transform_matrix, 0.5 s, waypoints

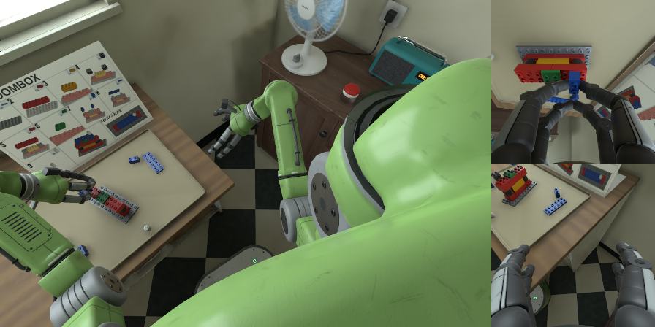R 500 -193 912, 41 57 -71, 81 -58 0, 126, tips 18 -74 146, 18 74 147, -18 74 147, -18 -74 147. L 546 222 912, 22 -35 -91, 88 48 3, 9, tips 18 13 145, 18 -11 146, -18 -4 146, -18 5 146. Base. Camera 87 -35 1534, 39 -25 -89, -54 -84 0
right matrix: 0.415 0.812 0.411 0.500 0.573 -0.584 0.575 -0.193 0.706 -0.003 -0.708 0.912; gripper: 0.126; thumb: 0.018 -0.074 0.146; index: 0.018 0.074 0.147; middle: -0.018 0.074 0.147; ring: -0.018 -0.074 0.147
left matrix: -0.423 0.879 0.220 0.546 0.806 0.476 -0.353 0.222 -0.415 0.028 -0.909 0.912; gripper: 0.009; thumb: 0.018 0.013 0.145; index: 0.018 -0.011 0.146; middle: -0.018 -0.004 0.146; ring: -0.018 0.005 0.146
base: 0.000 0.000 0.000

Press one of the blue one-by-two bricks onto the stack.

right matrix: 0.414 0.812 0.411 0.500 0.573 -0.584 0.575 -0.193 0.707 -0.003 -0.707 0.912; thumb: 0.018 -0.074 0.147
left matrix: -0.443 0.865 0.236 0.551 0.791 0.501 -0.350 0.212 -0.421 0.032 -0.906 0.906; gripper: 0.000; thumb: 0.018 -0.011 0.132; index: 0.018 0.023 0.124; middle: -0.018 0.031 0.120; ring: -0.018 -0.029 0.121
